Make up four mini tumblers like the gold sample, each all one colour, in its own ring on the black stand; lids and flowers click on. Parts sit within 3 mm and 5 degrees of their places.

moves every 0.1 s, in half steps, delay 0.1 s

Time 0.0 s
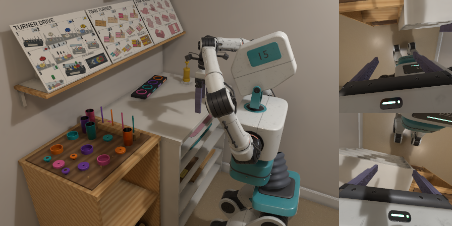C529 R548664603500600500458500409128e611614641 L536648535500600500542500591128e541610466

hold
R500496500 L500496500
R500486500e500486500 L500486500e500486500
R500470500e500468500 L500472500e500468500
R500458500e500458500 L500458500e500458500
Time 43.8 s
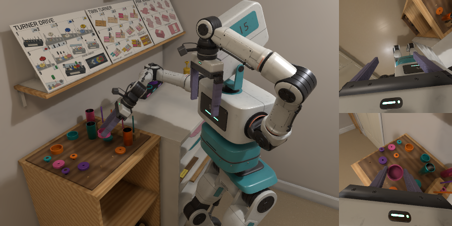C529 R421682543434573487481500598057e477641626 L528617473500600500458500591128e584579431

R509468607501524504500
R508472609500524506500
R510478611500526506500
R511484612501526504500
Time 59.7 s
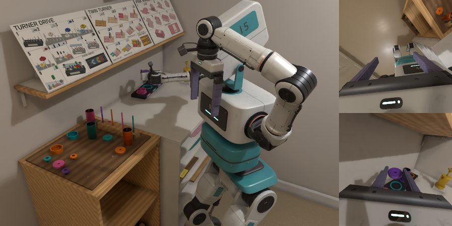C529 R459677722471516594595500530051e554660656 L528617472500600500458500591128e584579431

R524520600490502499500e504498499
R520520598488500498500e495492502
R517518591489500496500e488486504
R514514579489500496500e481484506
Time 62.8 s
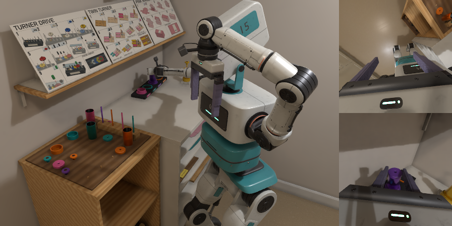C529 R466690760473529592596500528051e545658657 L529617472500600500458500591128e584579431

R501500503
hold
hold
hold
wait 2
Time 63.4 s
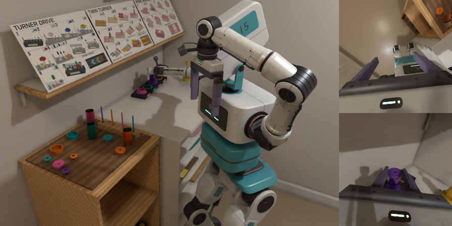C529 R466690761473531591596500528051e546657657 L528617472500600500458500591128e584579431

R502502501
hold
hold
R502502501498500499517
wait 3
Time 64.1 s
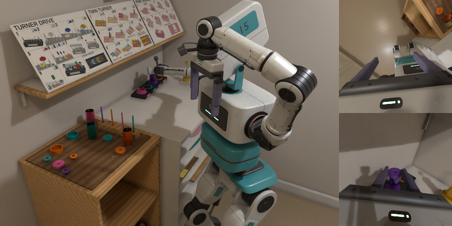C529 R466690761473531591596500528056e546657657 L528617472500600500458500591128e584579431

hold
hold
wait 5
R498498499
hold
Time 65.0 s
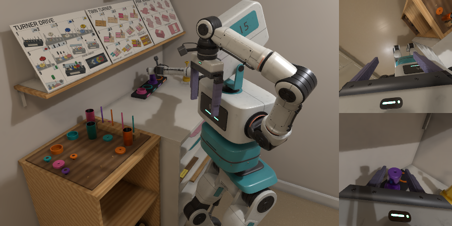C529 R466690761473531591596500528068e546657657 L528617472500600500458500591128e584579431

hold
hold
R503484492
R504466482502500501500e522500497
R506458466504496501500
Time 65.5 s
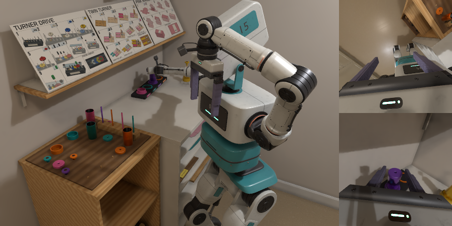C529 R466687759473531591596500528068e548656657 L528617473500600500458500591128e584579431

R503460450508490503500
R497466429509484503500
R490470409508478503500e565502485
R478468401502474501500e556490486
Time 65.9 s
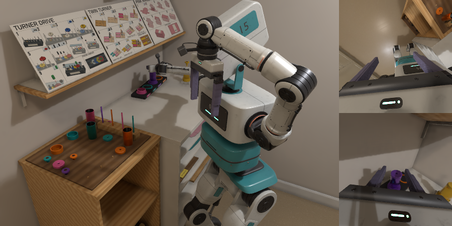C529 R466679746464526590593500537068e561656655 L528617473500600500458500591128e584579431

R469466400495472496500e546470489
R461466401487474493500e525454496
R455466404482476490500e510442501
R453468405481474487500e497440501 Le499500502
